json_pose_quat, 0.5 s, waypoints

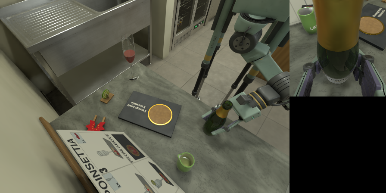R 670 16 920, 59 -54 -60, -68 -73 0, 53. Base. Camera 1008 -44 1434, -49 -35 -80, -53 85 -4
{"arm": {"position": [0.670, 0.016, 0.920], "rotation": [0.163, 0.833, -0.328, 0.416], "gripper": 0.053}, "base": [0.000, 0.000, 0.000]}

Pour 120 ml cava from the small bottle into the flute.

{"arm": {"position": [0.672, -0.010, 0.963], "rotation": [0.161, 0.834, -0.329, 0.413], "gripper": 0.043}}
